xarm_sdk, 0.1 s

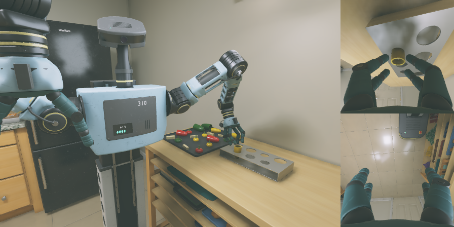R 382 -250 1219, 0 0 -100, 0 100 0, 112, tips 19 -66 131, 19 66 131, -19 66 131, -19 -66 131. L 152 559 956, 48 -9 -87, 15 99 -1, 33, tips 19 25 131, 19 -24 131, -19 -24 131, -19 24 131. Base. Camera 717 -216 1330, -82 52 -23, 54 84 -1
right.set_servo_cartesian([381.5, -249.6, 1218.9, 180.0, -0.1, 180.0])
right.set_gripper_position(850)
right.move_thumb(18.6, -65.8, 131.2)
right.move_index(18.6, 65.7, 131.2)
right.move_middle(-18.6, 65.7, 131.2)
right.move_ring(-18.6, -65.7, 131.2)
left.set_servo_cartesian([151.7, 558.7, 955.7, -179.2, 29.5, 171.5])
left.set_gripper_position(254)
left.move_thumb(18.6, 25.2, 131.1)
left.move_index(18.6, -24.4, 130.9)
left.move_middle(-18.6, -24.4, 131.0)
left.move_ring(-18.6, 24.4, 130.9)
base.move(0.0, 0.0, 0.0)

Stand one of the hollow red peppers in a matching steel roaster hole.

right.set_servo_cartesian([381.3, -249.8, 1219.0, 179.9, -0.1, 180.0])
left.set_servo_cartesian([129.8, 562.4, 966.2, -178.7, 28.9, 173.2])
left.set_gripper_position(409)
left.move_thumb(18.6, 35.5, 131.0)
left.move_index(18.6, -35.1, 130.4)
left.move_middle(-18.6, -35.1, 130.8)
left.move_ring(-18.6, 35.5, 130.6)
